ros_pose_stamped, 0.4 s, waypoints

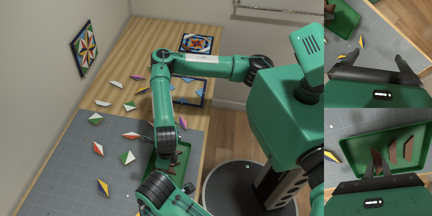R 531 -4 64, 0 -1 -100, -48 -88 0, 24. L 610 229 211, 0 0 -100, 0 100 0, 110. Base. Camera 645 460 975, -14 -64 -76, -97 22 -1
right_pose: {position: {x: 0.5306, y: -0.0042, z: 0.0642}, orientation: {x: 0.969, y: -0.247, z: 0.003, w: 0.002}}
right_gripper: {position: 0.0241}
left_pose: {position: {x: 0.6095, y: 0.2288, z: 0.2110}, orientation: {x: 0.000, y: -1.000, z: 0.000, w: 0.001}}
left_gripper: {position: 0.1100}
base: {forward: 0.0000, left: 0.0000, turn_left: 0.000}

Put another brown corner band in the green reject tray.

right_pose: {position: {x: 0.5319, y: -0.0063, z: 0.0644}, orientation: {x: 0.969, y: -0.247, z: 0.003, w: 0.003}}
right_gripper: {position: 0.0003}
left_pose: {position: {x: 0.6097, y: 0.2291, z: 0.2108}, orientation: {x: 0.000, y: -1.000, z: 0.000, w: 0.001}}
base: {forward: -0.0001, left: -0.0001, turn_left: 0.000}
